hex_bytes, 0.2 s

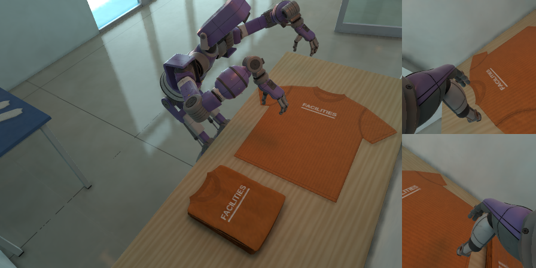R 234 875 930, 0 100 0, 82 0 -57, 76, tips 15 1 124, 21 92 126, 4 93 125, -12 93 122. L 455 867 1320, 0 100 0, -82 0 57, 76, tips 15 -1 124, 21 -92 126, 4 -92 125, -12 -93 122. Base. Camera 1134, -8 74 67, 99 10 0

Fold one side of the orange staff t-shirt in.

6A87E692E80080080057180084C8038008008008008138008007F97FF7CC7B39458008008005878007B78038008008008007EF800800817800800800800
